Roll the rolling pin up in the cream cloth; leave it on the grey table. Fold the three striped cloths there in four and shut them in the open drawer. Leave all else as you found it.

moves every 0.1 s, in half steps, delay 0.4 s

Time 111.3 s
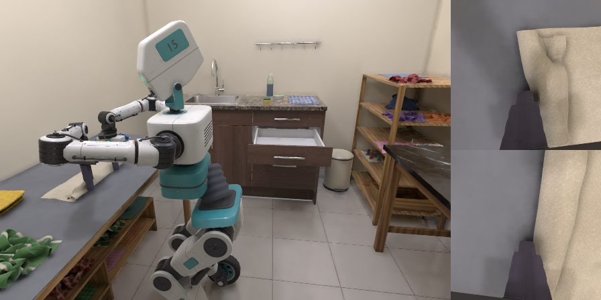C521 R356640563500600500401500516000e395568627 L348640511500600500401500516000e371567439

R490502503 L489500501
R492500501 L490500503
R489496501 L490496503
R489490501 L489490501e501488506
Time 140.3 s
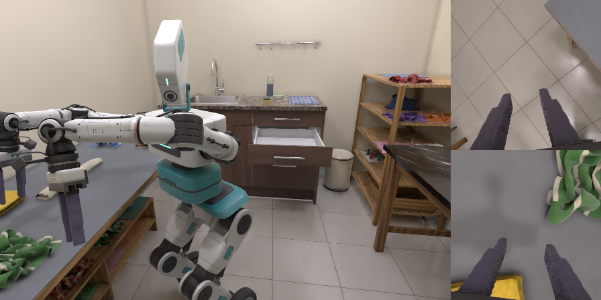C521 R315616449487598488475485404056e340563529 L408606382512594469427530562041e473546406

L452512548511530499504
L453512547512530497500
L456512546511530499500
L457512545511530499500
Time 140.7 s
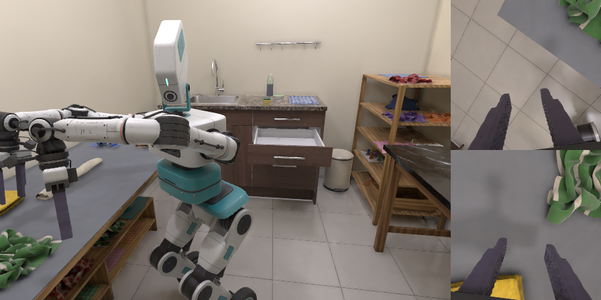C521 R315616449487598488475485404056e340563529 L395609393509597476449525582044e464547410

L457510545511528499503
L460510545510526500500e468508521
L462512541509526502500e471506520
L465510538509524502500
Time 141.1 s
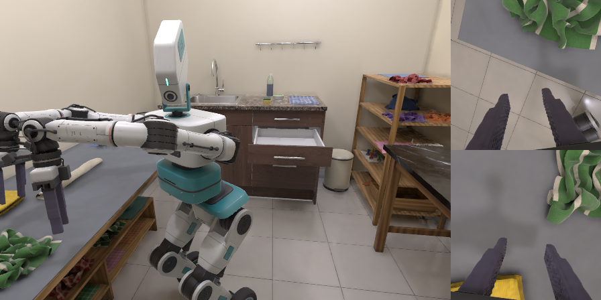C521 R315616449487598488475485404056e340563529 L386611402506598482467519593048e456551413

L466510537509522502503
L470508535509520502500
L472508532507518501500
L473508527506516502500
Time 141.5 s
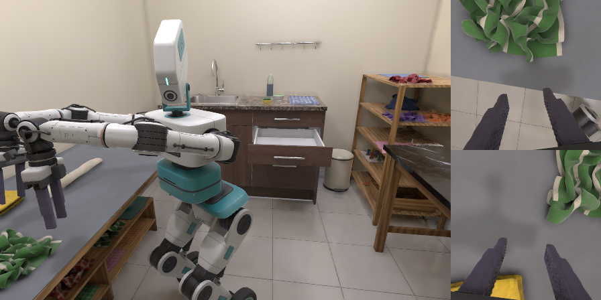C521 R315615449487598488475485404056e340563529 L376614413503599490490510599051e448553418

L477508525506516502500
L481504521504514501500
L485502516503510502503
L490502510502506501500
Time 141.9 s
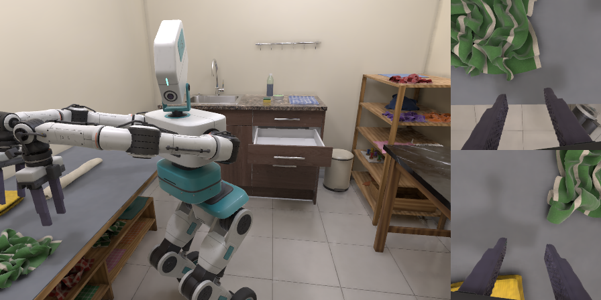C521 R315616449487598488475485404056e340563529 L369615421502600496506504600054e442557422

hold
hold
hold
hold
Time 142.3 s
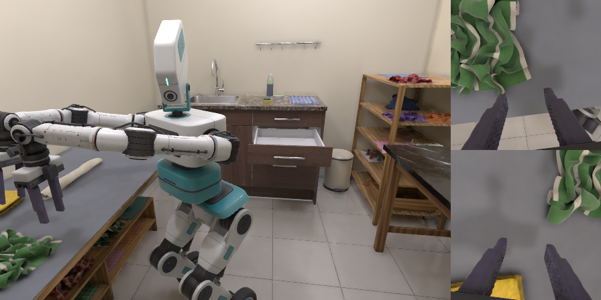C521 R315616449487598488475485404056e340563529 L364617425500600500516500599054e439559426

hold
R501504493502498501503 L500506497
R502510484502498501505 L497514495500500500496
R503514474503496502500 L495520491
R502516468503496502509 L493522492500500500495
R504518465504494501500 L492526491
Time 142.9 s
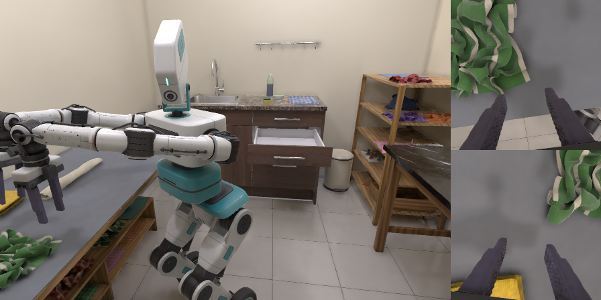C521 R315616449487598488475485404056e340563529 L364617426500600500517500599057e438559426

R503520464504494501503 L492528488
R503520464503494502500 L493530489
R504522465503496502503 L493528489500500500497
R503522467503496502500 L493528489
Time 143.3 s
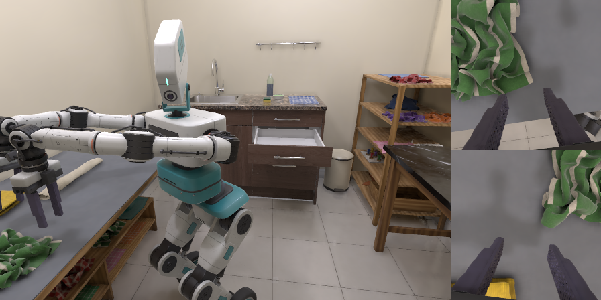C521 R315618444487599490478487403065e342564523 L363621424500600500517500599052e438561426

R502522471503496502500 L495528491e499510502
R502522478 L497526495e500506500
R502522484500498503500 L497522498
R503522490 L498522499
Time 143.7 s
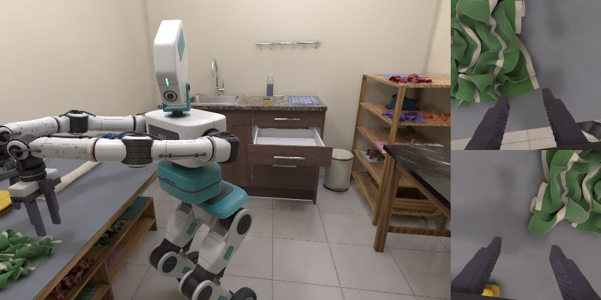C521 R316623436486599492482490402071e347566513 L361627422500600500517500599049e436565427

R502522494 L500522500
R502524497 L500520500
R501526498 L500518500
R501526498 L500518500
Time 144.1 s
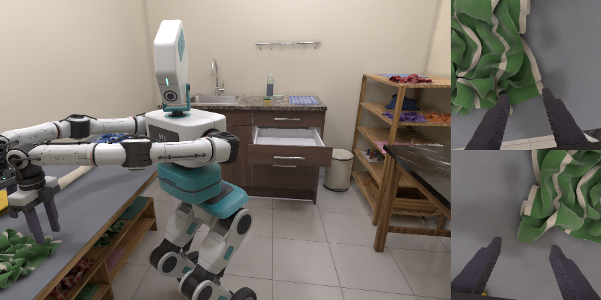C521 R317627432485599494484491402071e352568506 L361632420500600500517500599049e435567427

R501526498 L500518500
R501524498 L500516500
R501522498 L500514500
R501518498 L500512500
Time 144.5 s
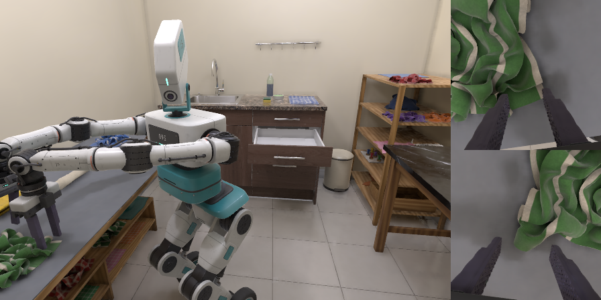C521 R317632431484599494484491402071e351571506 L360636421500600500517500599049e435570427

R501514498 L500510500
hold
L500506500
hold
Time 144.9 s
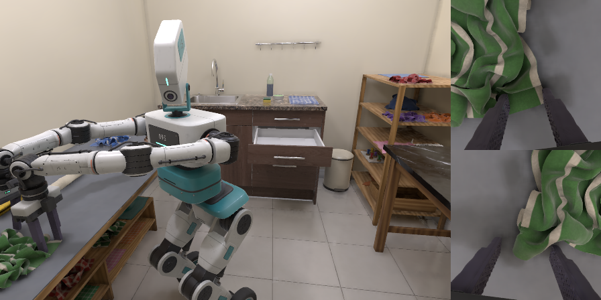C521 R317638430484599494484491402071e351574506 L360640421500600500517500599049e435572426

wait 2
R501502498 L500506500499500502500
R504502498 L500506500497500500500
R506500499 L500506500497500500500
R506500499 L500504500497500500500
